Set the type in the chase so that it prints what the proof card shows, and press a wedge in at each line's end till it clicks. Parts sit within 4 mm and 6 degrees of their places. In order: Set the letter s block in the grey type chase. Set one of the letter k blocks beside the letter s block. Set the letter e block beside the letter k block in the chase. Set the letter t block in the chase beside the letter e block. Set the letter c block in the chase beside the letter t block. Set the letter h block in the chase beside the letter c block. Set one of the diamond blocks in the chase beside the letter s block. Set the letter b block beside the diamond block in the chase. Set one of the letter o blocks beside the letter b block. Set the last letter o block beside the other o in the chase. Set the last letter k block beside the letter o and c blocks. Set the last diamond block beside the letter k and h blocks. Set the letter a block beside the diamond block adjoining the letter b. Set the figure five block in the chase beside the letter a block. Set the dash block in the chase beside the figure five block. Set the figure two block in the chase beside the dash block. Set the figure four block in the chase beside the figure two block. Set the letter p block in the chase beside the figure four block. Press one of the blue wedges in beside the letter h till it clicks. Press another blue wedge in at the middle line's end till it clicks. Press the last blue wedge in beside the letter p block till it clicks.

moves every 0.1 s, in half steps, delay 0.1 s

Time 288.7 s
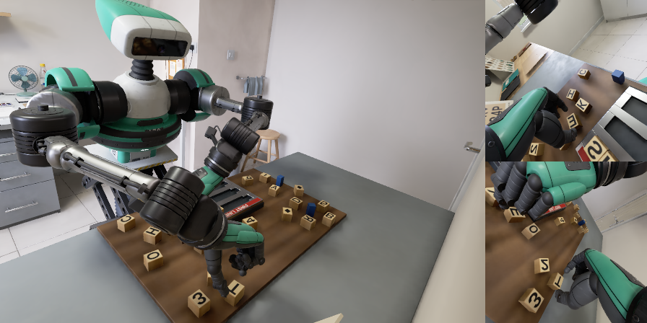C524 R500595338522597485557500582023t515521624i515573625m506543574r490540566l478539560e411550369 L474596374500600500586500551023t515480624i515426625m507456574r490460566l479461559e511554465

hold
hold
hold
L502508501
L502516501499498502500
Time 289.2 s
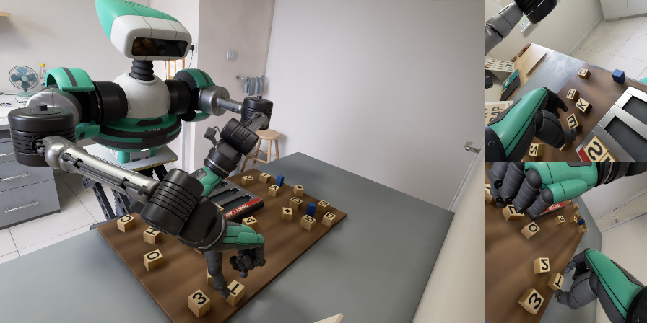C524 R501595338522596485557500582023t515521624i515573625m506543574r490540566l478539560e411550369 L474596374500600500586500551023t515480624i515426625m507456574r490460566l479461559e511554465

L502520501
R500498500 L502516501t500497500i501502500
L500512500t500495500i501504500
L500508500i500504500
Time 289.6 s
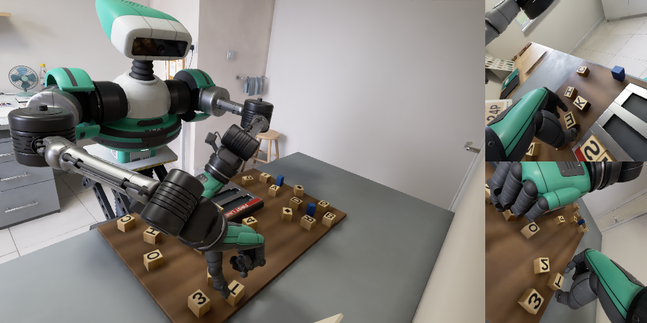C524 R501595338522596485557500582023t515521624i515573625m506543574r490540566l478539560e411550369 L475600374499600500586501552021t515478624i515427625m507456574r490460566l479461559e511556466

L500504500t500496500i500503500
Lt500496500i500503500
Lt500496500i500503500
L499496502500498500500t499500500i500499500
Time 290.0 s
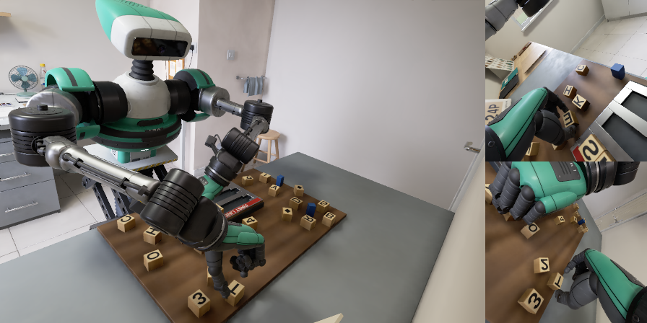C524 R501595338522596485557500582023t515521624i515573625m506543574r490540566l478539560e411550369 L475601374499600500586501552015t515474625i515431625m507456574r490460566l479461559e511556466

L504482506499486497500t500494499i500505499m500500499r500500499
L509462515499470497500t501488497i502512497m500500497r500500497l500500498e527466533
L518440525496448498500t502483495i502517496e541444557
L524426534494430498500m500500497r500500497l501500497
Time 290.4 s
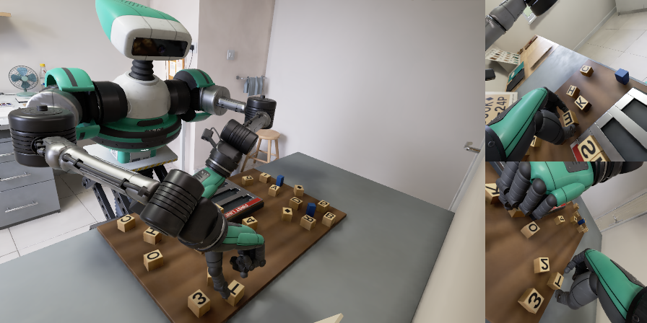C524 R501595338522596485557500582023t515521624i515573625m506543574r490540566l478539560e411550369 L477594377501600499574500568013t515472624i516432625m507456572r490460563l479461558e516550472

L528432542493414497500i502516495m500500497r500500497
L529448545493404497500i502517495m500500497l501499498
L530470546492402499500m500500497r500500497l500500498e510422568
L531484544491402501500i502516496m500500497l500500498e497432547
